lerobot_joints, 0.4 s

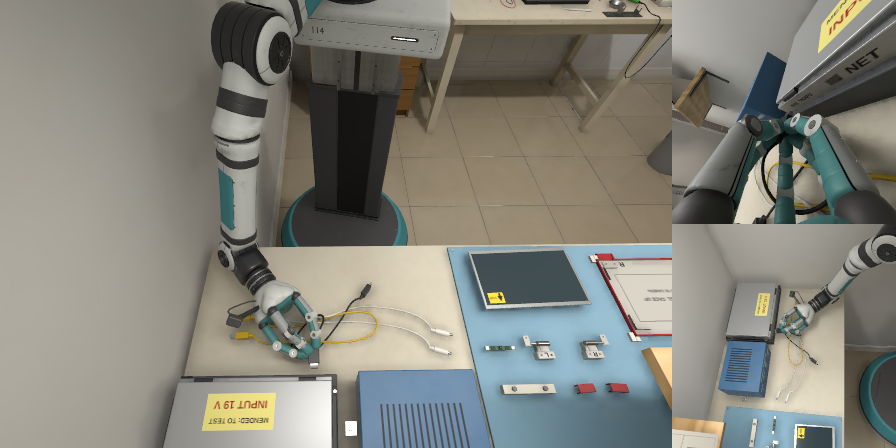R joints 16 94 65 109 74 44, 725 48 858, 62 77 -15, -40 15 -90, 9, tips 0 -12 146, 12 -4 146, 7 9 146, -6 12 146, -15 -6 147. Torso joints 860. Base. Camera 878 130 1525, -55 -11 -82, -20 98 0
{"j1.pos": 16.0, "j2.pos": 94.3, "j3.pos": 65.0, "j4.pos": 108.6, "j5.pos": 74.2, "j6.pos": 43.8, "grip.pos": 6, "thumb_x.pos": 0.0, "thumb_y.pos": -12.2, "thumb_z.pos": 146.3, "index_x.pos": 12.2, "index_y.pos": -4.3, "index_z.pos": 146.0, "middle_x.pos": 7.5, "middle_y.pos": 9.3, "middle_z.pos": 145.9, "ring_x.pos": -5.6, "ring_y.pos": 11.9, "ring_z.pos": 146.3, "little_x.pos": -14.7, "little_y.pos": -5.6, "little_z.pos": 147.2, "t1.pos": 859.8, "forward.pos": 0.0, "left.pos": 0.0, "turn_left.pos": 0.0}

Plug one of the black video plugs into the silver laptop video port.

{"j1.pos": 16.0, "j2.pos": 94.2, "j3.pos": 65.2, "j4.pos": 108.7, "j5.pos": 74.1, "j6.pos": 43.5, "grip.pos": 0, "thumb_x.pos": 0.0, "thumb_y.pos": -6.2, "thumb_z.pos": 143.3, "index_x.pos": 4.2, "index_y.pos": -1.3, "index_z.pos": 141.9, "middle_x.pos": 2.5, "middle_y.pos": 3.2, "middle_z.pos": 141.8, "ring_x.pos": -2.6, "ring_y.pos": 2.9, "ring_z.pos": 142.3, "little_x.pos": -4.7, "little_y.pos": -1.6, "little_z.pos": 142.2, "t1.pos": 859.8, "forward.pos": 0.0, "left.pos": 0.0, "turn_left.pos": 0.0}
